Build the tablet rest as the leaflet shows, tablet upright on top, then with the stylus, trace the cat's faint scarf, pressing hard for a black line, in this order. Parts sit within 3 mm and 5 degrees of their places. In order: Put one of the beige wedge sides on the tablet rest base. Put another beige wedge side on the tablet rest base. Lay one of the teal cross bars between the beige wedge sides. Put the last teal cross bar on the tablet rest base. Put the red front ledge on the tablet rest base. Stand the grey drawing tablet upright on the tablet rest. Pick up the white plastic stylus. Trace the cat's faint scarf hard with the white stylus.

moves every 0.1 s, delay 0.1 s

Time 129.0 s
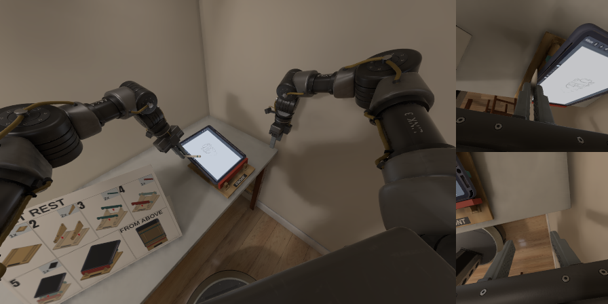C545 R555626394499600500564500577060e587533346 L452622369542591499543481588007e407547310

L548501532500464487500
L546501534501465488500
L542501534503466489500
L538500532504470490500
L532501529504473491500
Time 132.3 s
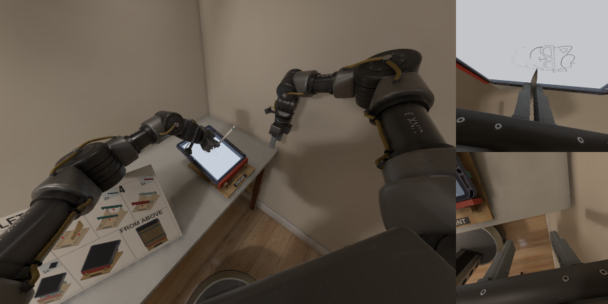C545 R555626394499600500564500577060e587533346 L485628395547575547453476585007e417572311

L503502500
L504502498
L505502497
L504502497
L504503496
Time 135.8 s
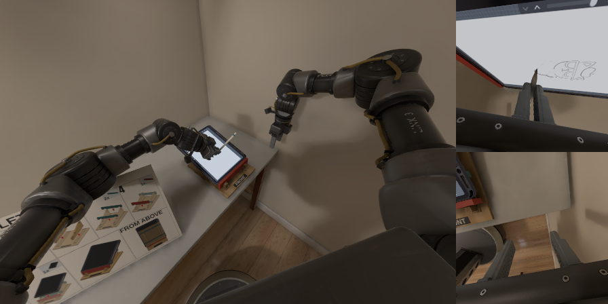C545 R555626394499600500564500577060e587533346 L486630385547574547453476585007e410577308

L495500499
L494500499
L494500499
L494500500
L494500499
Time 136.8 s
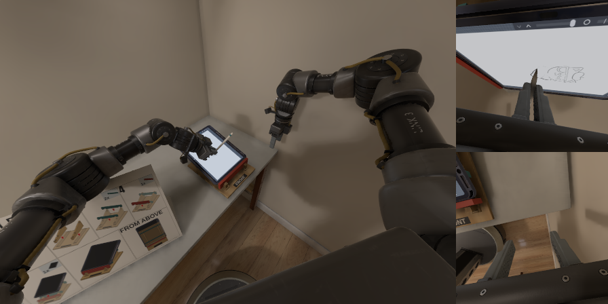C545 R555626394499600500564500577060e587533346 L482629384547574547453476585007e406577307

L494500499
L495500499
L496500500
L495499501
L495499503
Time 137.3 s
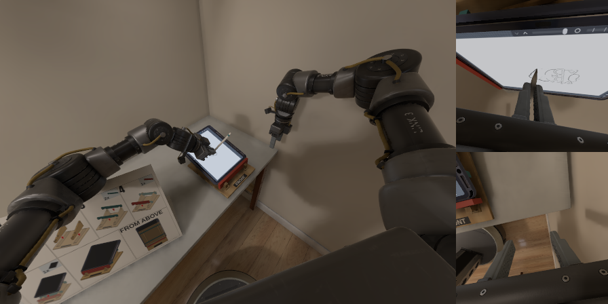C545 R555626394499600500564500577060e587533346 L480629383547574547453476585007e404577306

L496499504
L497499504
L498499505
L498499506
L499499506
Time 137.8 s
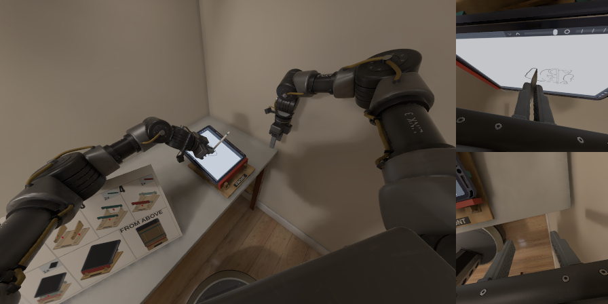C545 R555626394499600500564500577060e587533346 L478629385547575547453476585007e404576306

hold
L500500503
hold
hold
L503496500
L507494501
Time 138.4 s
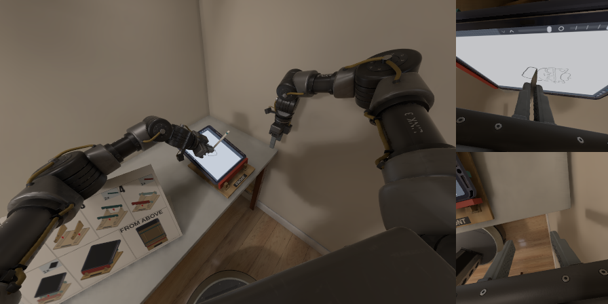C545 R555626394499600500564500577060e587533346 L478628386547575547453476585007e405576307

L514494505
L518499509
L520502511
L518504510
L511504507
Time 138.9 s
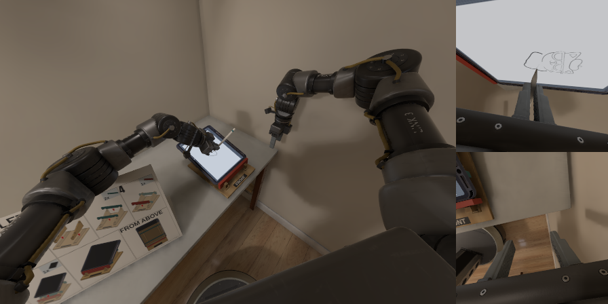C545 R555626394499600500564500577060e587533346 L485628389547575547453476585007e412574309

L504505503
L499504501
hold
hold
hold
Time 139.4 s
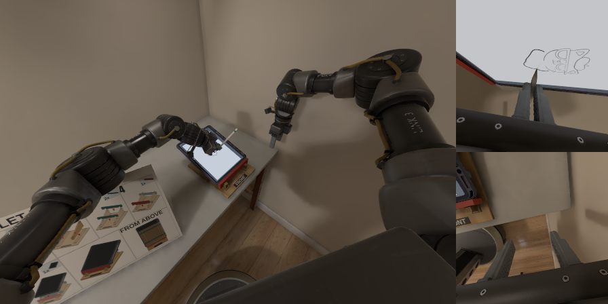C545 R555626394499600500564500577060e587533346 L487629391547575547453476585007e416575310

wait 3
L498501499
L497501499
L495501499
L494501498
L494501498
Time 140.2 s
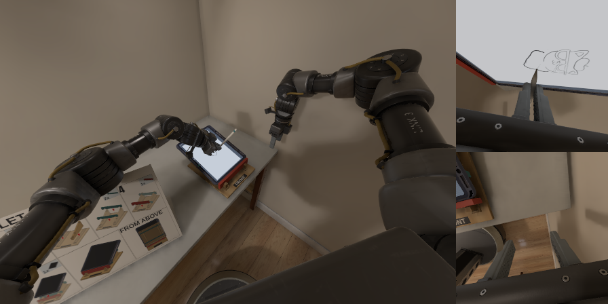C545 R555626394499600500564500577060e587533346 L486629391548574547453476585007e415575310

L494501498
L493501498
L493500498
L493500498
L494501498
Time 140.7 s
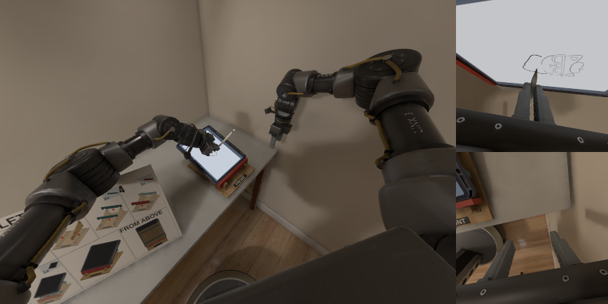C545 R555626394499600500564500577060e587533346 L484629390547574547453476585007e412575309

hold
L497501499
hold
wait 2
L500497499
L501493499
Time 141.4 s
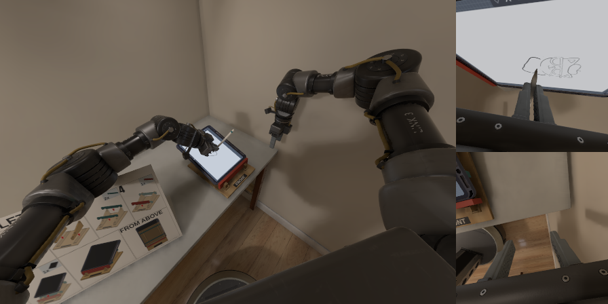C545 R555626394499600500564500577060e587533346 L483629389548574547453476585007e411576309

L502483499500501501500
L502473499499505502500
L502458498498516504500
L500451496496526507500
L492455492496533510500
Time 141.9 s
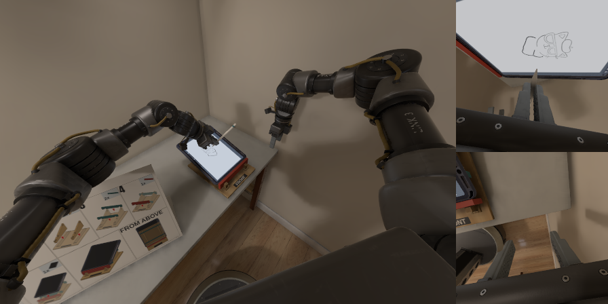C545 R555626394500600500564500577060e587533346 L484616388550577539466476591007e413567311

L483469489496534512500
L475485488498532511500
L471495489499529510500e546470500
L465503490501528510500e528482499
L455509489502531511500e508488500
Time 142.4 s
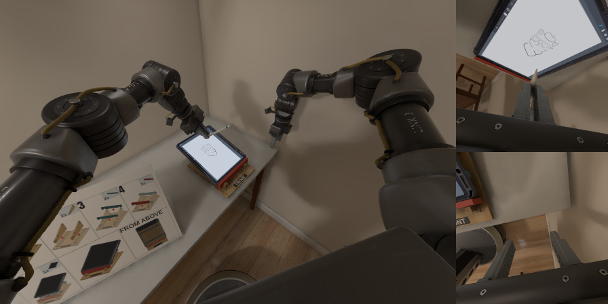C545 R555626394499600500564500577060e587533346 L474606383548587508522479595007e432543314

L446517485502534512500e493493500
L441524483503536512500e484495499
L440525484505535511500e480496498
L440525485506535511500e478495498
L441523487508535510500
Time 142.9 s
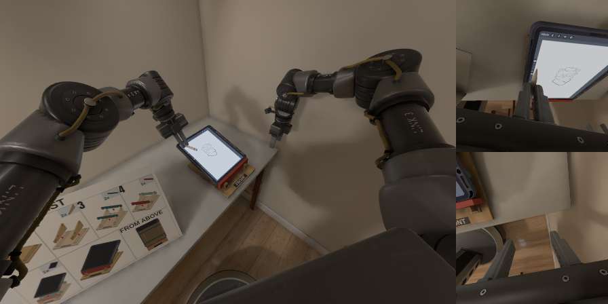C545 R555626394499600500564500577060e587533346 L448615376530595491574483565007e430539313

L442523487509535509500
L442523488510535508500e464496494
L443524488511535507500e459501492
L445526489511535506500e453505489
L450527491512534504500e450508486
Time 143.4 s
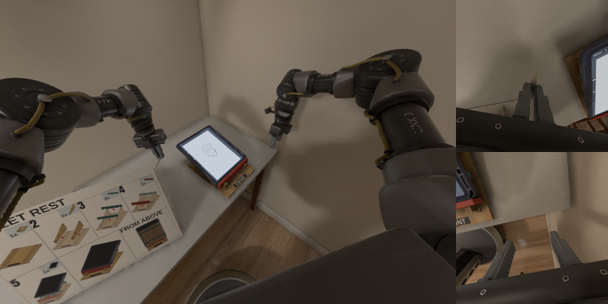C545 R555626394499600500564500577060e587533346 L419627370510599495599490508007e413537310

L456530492512534502500e450514484
L465537494513535501500e454523484
L476542497513533500500e462532485
L489545499511529499500e471539489
L497543500509524498500e481540490
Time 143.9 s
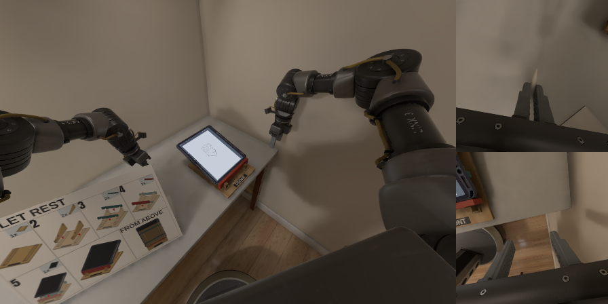C545 R555626394499600500564500577060e587533346 L401645367509599511587497451007e391546303

L501533501505515498500e493532495
L501522501503507499500
L501510501
hold
hold
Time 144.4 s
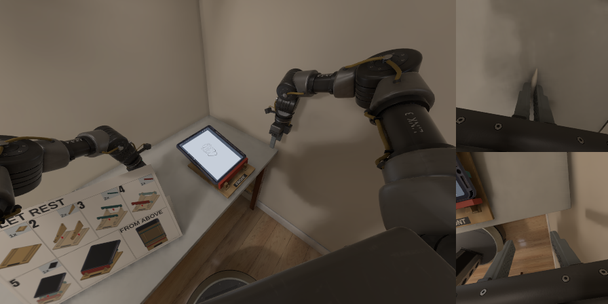C545 R555626394499600500564500577060e587533346 L401657367514598516576500435007e386559301

hold
L500500500500500500528
hold
hold
hold
hold
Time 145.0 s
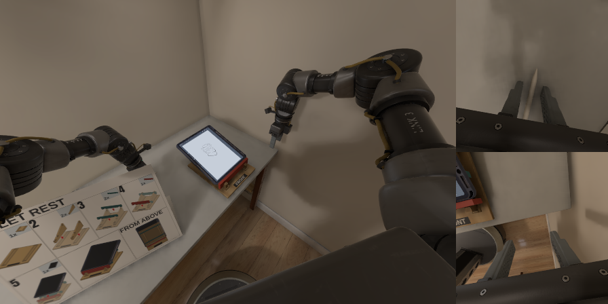C545 R555626394499600500564500577060e587533346 L401657367513598516576500435035e386559301

hold
L500497500
L500487500
L500474500
L500461500
L500453499
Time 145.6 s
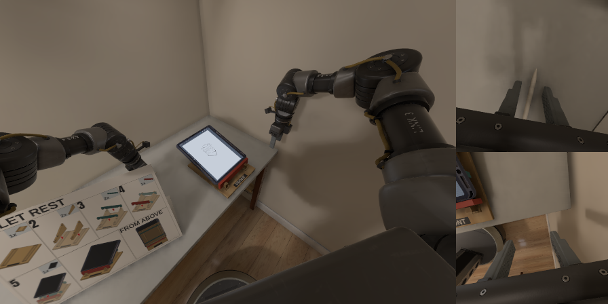C545 R555626394500600500564500577060e587533346 L401653367513598516576500435035e385555300

L500450499
L500453499
L500463500
L500475500
L500488500
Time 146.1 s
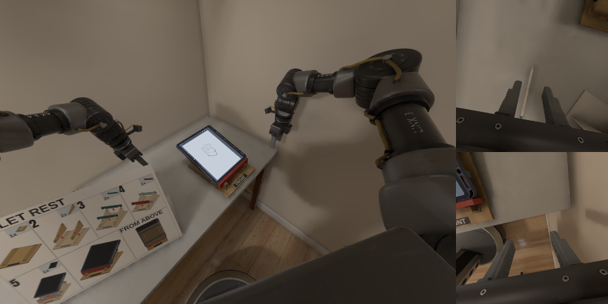C545 R555626394499600500564500577060e587533346 L401630367513598516576500435035e382540297

hold
hold
hold
hold
hold
